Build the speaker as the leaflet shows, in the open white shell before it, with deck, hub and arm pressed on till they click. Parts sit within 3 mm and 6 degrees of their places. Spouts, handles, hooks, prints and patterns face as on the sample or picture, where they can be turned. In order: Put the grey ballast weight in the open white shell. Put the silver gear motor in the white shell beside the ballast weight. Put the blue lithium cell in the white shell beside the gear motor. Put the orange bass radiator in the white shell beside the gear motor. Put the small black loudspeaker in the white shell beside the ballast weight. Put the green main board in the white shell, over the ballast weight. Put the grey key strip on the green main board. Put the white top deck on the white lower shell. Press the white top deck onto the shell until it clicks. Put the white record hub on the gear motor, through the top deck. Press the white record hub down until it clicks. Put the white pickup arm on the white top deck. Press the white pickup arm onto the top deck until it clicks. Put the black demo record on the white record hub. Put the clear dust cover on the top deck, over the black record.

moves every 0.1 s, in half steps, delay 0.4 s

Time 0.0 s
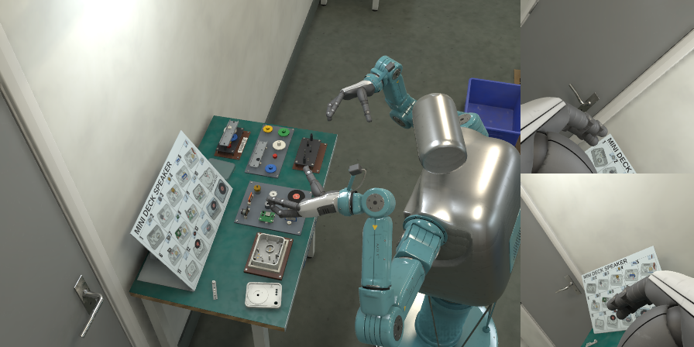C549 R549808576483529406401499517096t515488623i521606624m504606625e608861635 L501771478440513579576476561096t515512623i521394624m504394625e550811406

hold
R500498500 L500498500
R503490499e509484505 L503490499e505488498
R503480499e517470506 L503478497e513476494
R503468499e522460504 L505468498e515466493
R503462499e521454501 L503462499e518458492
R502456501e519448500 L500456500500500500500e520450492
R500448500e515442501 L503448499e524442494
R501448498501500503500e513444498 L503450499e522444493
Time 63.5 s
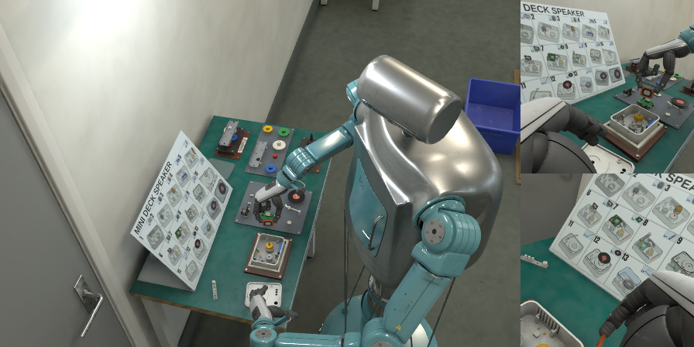C549 R484868525496594466401500513017t515524624i516569625m507545563e568829584 L491862450552567553571500430096t515512623i521394624m504394625e551820399

R501522498
R500510500
hold
hold
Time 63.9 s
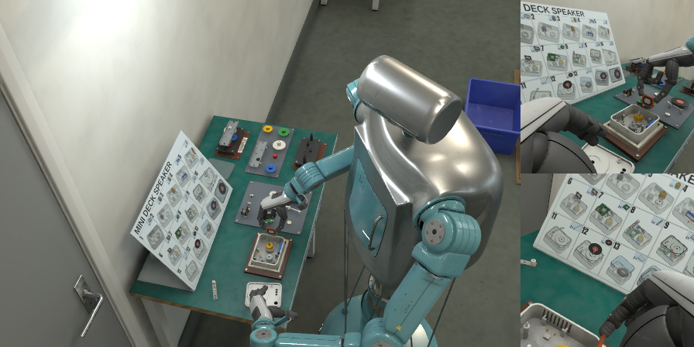C549 R486873521491594467404500528017t515524624i516569625m507545563e574832573 L491862450552567553571500430096t515512623i521394624m504394625e551820399

hold
R500508500
R502514501499502502500
R502516501
R501516503
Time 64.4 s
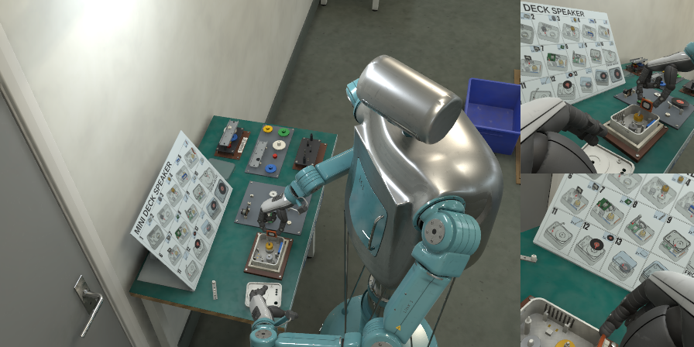C549 R486875521491594467404500527017t515524624i516569625m507545563e574832573 L491862450552567553571500430096t515512623i521394624m504394625e551820399

R501516503
R500514500
R500510500
hold
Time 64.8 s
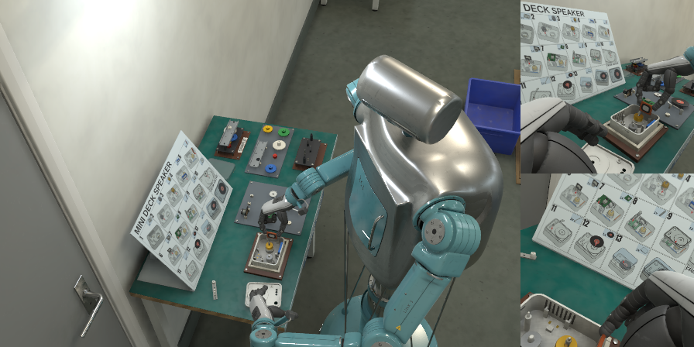C549 R486877521490594467404499528017t515524624i516569625m507545563e575832572 L491862450552567553571500430096t515512623i521394624m504394625e551820399

hold
hold
Rt501505499i500496499
Rt499500500i500499500
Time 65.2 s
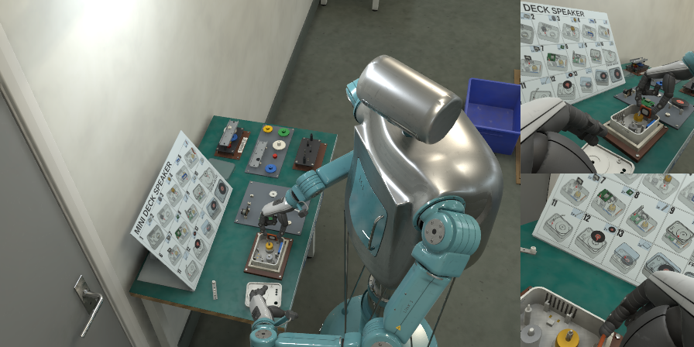C549 R486880521490594467404499528017t515524624i516569625m507545563e575832572 L491862450552567553571500430096t515512623i521394624m504394625e551820399

Rt500499500i500501500
Rt500498500i500502500
Rt500498500i500502500
Rt500498500i500502500
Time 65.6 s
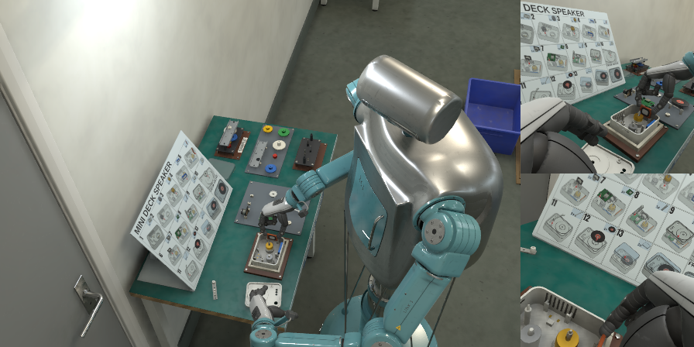C549 R486880521490594467404499528018t516524624i515569625m507545563e575832572 L491862450552567553571500430096t515512623i521394624m504394625e551820399

Rt500498500i500502500m500500502
Rt500498500i500502500m500499506
Rt500498500i500502500m500500506
Rm500500506
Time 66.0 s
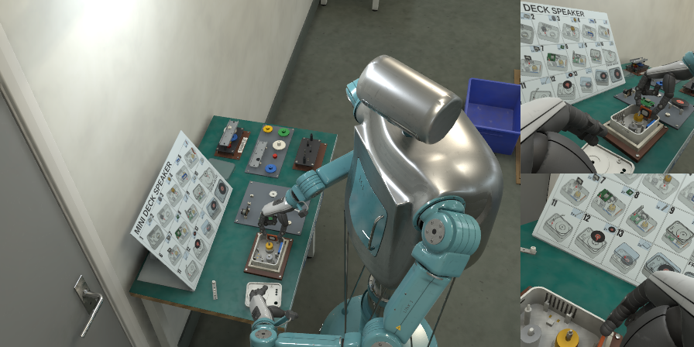C549 R486880521490594467404499528021t515522624i515571625m507545563e575832572 L491862450552567553571500430096t515512623i521394624m504394625e551820399

Rm500500506
Ri500501500
hold
hold
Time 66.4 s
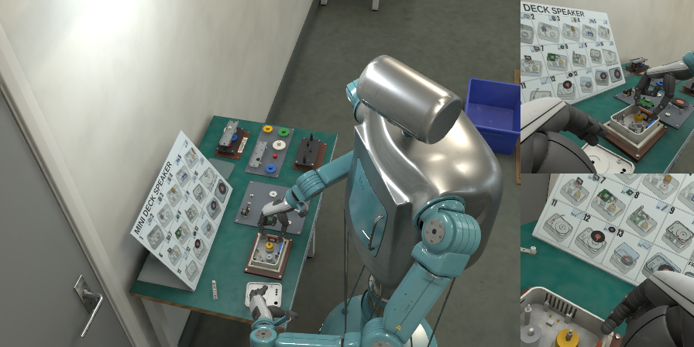C549 R486880521490594467404499528024t515520624i515574625m507544568e575832572 L491862450552567553571500430096t515512623i521394624m504394625e551820399

R500482500
R497464501500502500500
R492460510500514500500
R488466517498526499500e497506484
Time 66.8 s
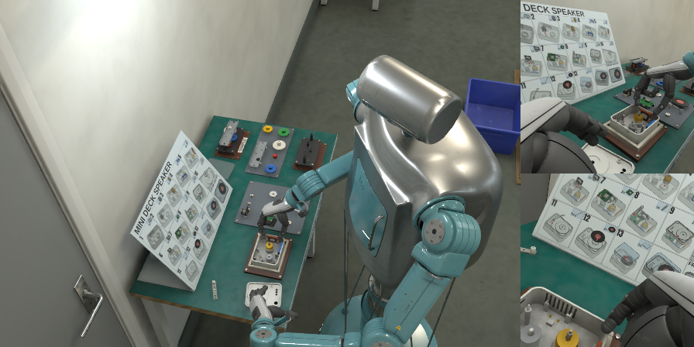C549 R486880521490594467404499528025t515519624i515575625m507544574e575832572 L491862450552567553571500430096t515512623i521394624m504394625e551820399

R484482522498534499500e487504493
R481496525499538502500e482506496
R480502527499540502500e485508488
R482502526497538501500e480508491
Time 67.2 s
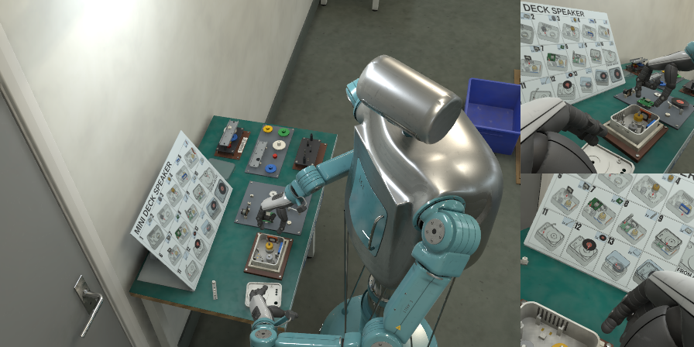C549 R485872523487594468407500537025t515519624i515575625m507544574e575833570 L491862450552567553571500430096t515512623i521394624m504394625e551820399

R482502526497538501500e472506496
R481502525499540502500e472508490
R479502524499540502500e468508489
R481502523499538502500e469508485
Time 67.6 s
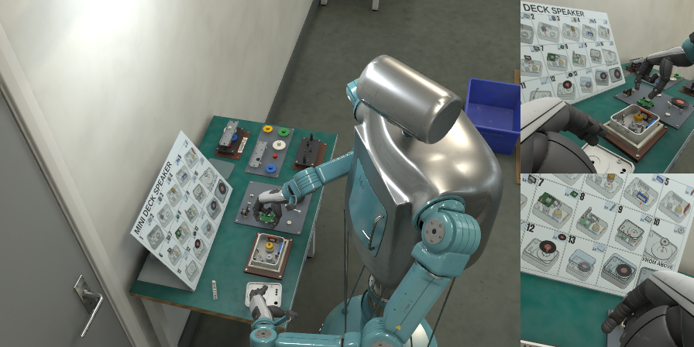C549 R480872528477593471421500562025t515519624i515575625m507544574e572834568 L491862450552567553571500430096t515512623i521394624m504394625e551820399

R481504525499538502500e466506488
R481504525499538502500e465506485
R481502525499538502500e459506490
R479502524499538502500e459506485
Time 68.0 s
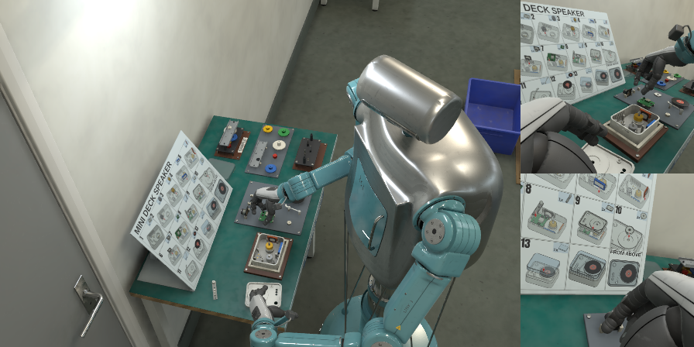C549 R476872533469592477439499580025t515519624i515575625m507544574e567835567 L491862450552567553571500430096t515512623i521394624m504394625e551820399

R479502524499538502500e455502488
R481502523499540502500e457502483
R481502525499540502500
R479502524500538500500
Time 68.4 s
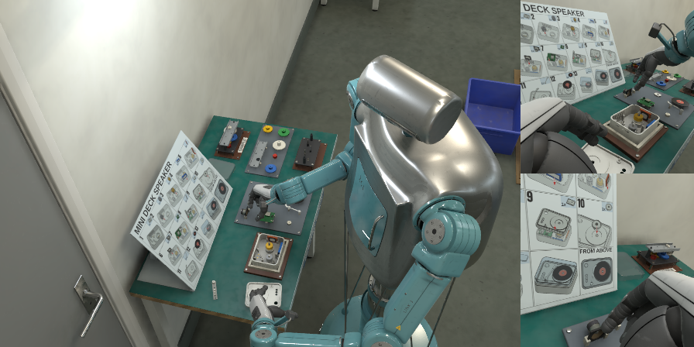C549 R472873539463592486464500593025t515519624i515575625m507544574e559837565 L491862450552567553571500430096t515512623i521394624m504394625e551820399

R479502524500538500500
R479504524501538503500
R479512522501538503500
R483520519501534503500
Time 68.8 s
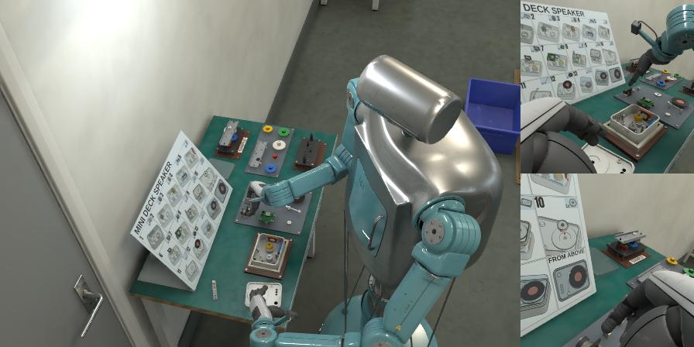C549 R467873545459591498496500600025t515519624i515575625m507544574e549837558 L491862450552567553571500430096t515512623i521394624m504394625e551820399

R489528513499522502500
R495532507
R499524502500502500500
hold
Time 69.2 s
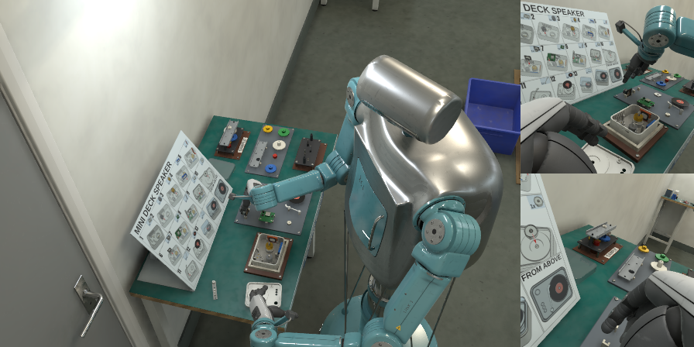C549 R463876550459591510523500597025t515519624i515575625m507544574e543837551 L491862450552567553571500430096t515512623i521394624m504394625e551820399

hold
hold
R500510500t500504500i500496500
R500520500e496498505
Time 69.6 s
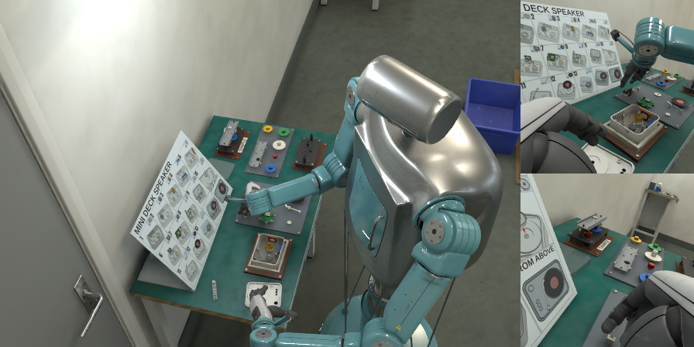C549 R462880551459590512527500596025t515519624i515575625m507544574e542837549 L491862450552567553571500430096t515512623i521394624m504394625e551820399

R499526497i500496500
R498524499t500505499i500495499
R500522500t502521495i503479495m500500498
R500516500t500503500i500496500m500500501
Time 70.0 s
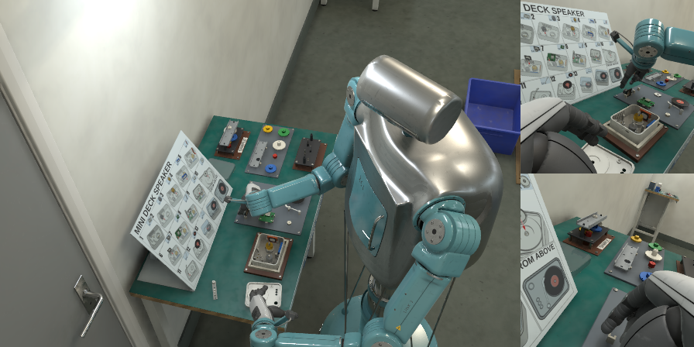C549 R462882551459590512527500596022t515521624i515573625m507544574e542837549 L491862450552567553571500430096t515512623i521394624m504394625e551820399

Rt501516496i502485496m500500499
Rt499490502i498511502m500500502
R500502500t499489502i498511502
Rt499487502i498513502
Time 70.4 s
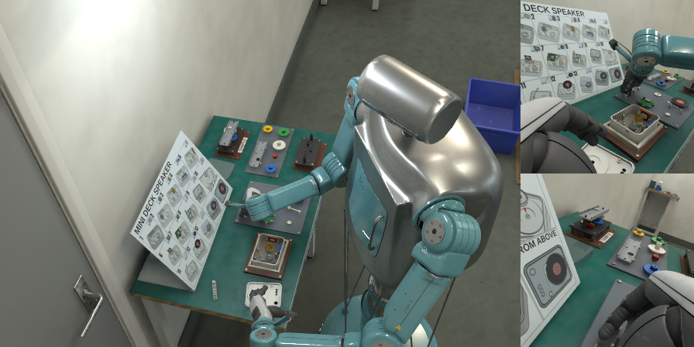C549 R462887551459590512527500596004t516533622i517561623m507544573e541837549 L491862450552567553571500430096t515512623i521394624m504394625e551820399

Rt499500501i499500501
Rt500507500i500494500
hold
Rt501507500i501492500
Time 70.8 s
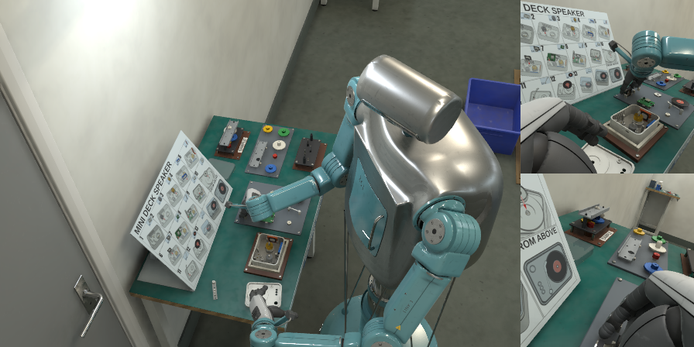C549 R462887551459590512527500596017t515525624i515570625m507544574e541837549 L491862450552567553571500430096t515512623i521394624m504394625e551820399

Ri501493500
Rt500504500i501493500
Rt500500499i500497499
Rt500507498i501492497m500500499
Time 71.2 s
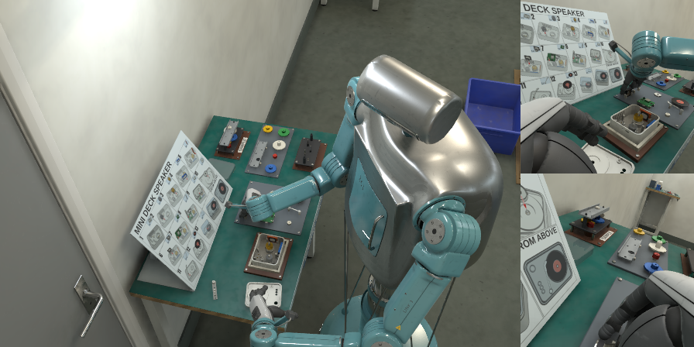C549 R462887551459590512527500596011t515529624i515566626m507544575e541837549 L491862450552567553571500430096t515512623i521394624m504394625e551820399

Rt501514496i502485495m500500497
Rt502520493i503482493
Rt502519494m500500497
Ri503482494m500500497
